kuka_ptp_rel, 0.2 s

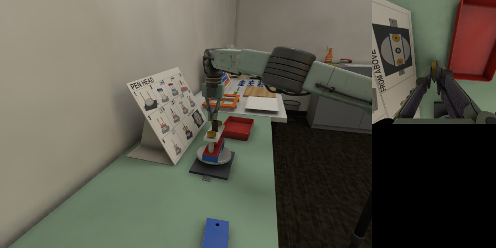R joints -10 107 94 80 72 89 35, 729 -297 874, 0 0 -100, -97 25 0, 9. Torso joints 591. Camera 761 541 1186, 9 -92 -38, -100 -9 -2

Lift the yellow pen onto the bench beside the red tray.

PTP_REL {A1 0.07, A2 -0.17, A3 0.13, A4 -0.01, A5 0.14, A6 -0.14, A7 -0.02}
GRIP(0.0)
